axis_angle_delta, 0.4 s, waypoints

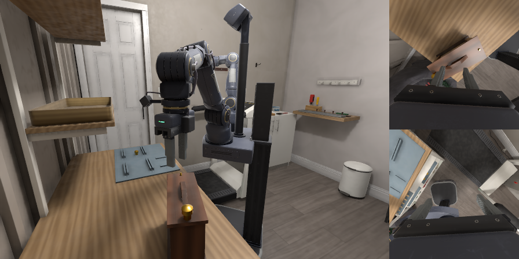R 388 -218 395, 0 0 -100, 0 -100 0, 110. L 35 723 282, 0 1 -100, -12 -99 -1, 44. Base. Camera -165 1108 471, 35 -90 -25, -93 -36 0

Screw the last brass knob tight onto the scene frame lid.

right position: 0.0 0.0 0.0; rotation: 0.93 -0.18 0.33 0.1
left position: 7.7 -12.8 -1.1; rotation: -0.01 -0.01 1.00 25.6
base: 0.0 0.0 0.0
